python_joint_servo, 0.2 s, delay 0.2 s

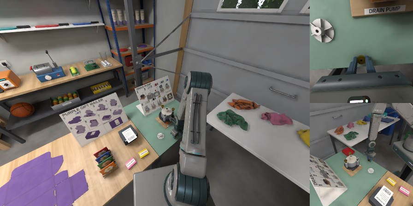R joints 22 47 3 127 -17 6 -32, 418 -123 15, 1 1 -100, 48 -88 0, 24. Torso joints 603. Base. Camera 6 135 821, 72 -13 -68, -18 -98 0
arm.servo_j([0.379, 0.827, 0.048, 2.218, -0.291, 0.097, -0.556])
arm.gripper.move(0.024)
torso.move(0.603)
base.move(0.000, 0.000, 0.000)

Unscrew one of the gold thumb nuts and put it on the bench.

arm.servo_j([0.376, 0.833, 0.045, 2.213, -0.289, 0.096, -0.554])
arm.gripper.move(0.000)
